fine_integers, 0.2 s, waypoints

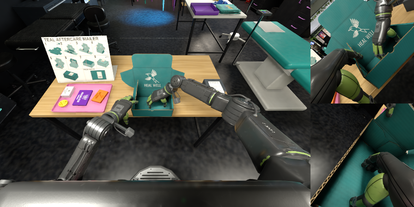R 513 -14 816, 1 0 -100, -4 100 0, 78, tips 14 0 124, 20 94 125, 3 92 124, -12 95 122, -28 96 107. L 412 127 913, 36 -10 -93, -87 31 -37, 96, tips 15 13 123, 26 -106 124, -3 -107 123, -14 -108 121, -28 -106 101. Base. Head 0 54. Camera 91 1 1431, 58 0 -81, 0 -100 0
51296,-1387,81646,-702,31274,49,7800,1399,11,12430,2002,9386,12535,267,9235,12441,-1239,9504,12175,-2798,9578,10672,41219,12655,91290,-16596,23469,-4314,9600,1499,1338,12259,2588,-10638,12392,-316,-10715,12321,-1442,-10788,12081,-2838,-10571,10140,0,0,0,-8,9479

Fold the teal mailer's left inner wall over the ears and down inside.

50953,-1517,80949,-804,31396,-139,7897,1548,72,12421,2063,9311,12509,355,9409,12510,-1234,9535,12161,-2804,9574,10675,42369,12490,90196,-15166,25662,-3512,9600,1503,1346,12261,2089,-10686,12347,484,-10715,12521,-1258,-10759,12123,-2833,-10572,10168,15,-2,-4,4,9479
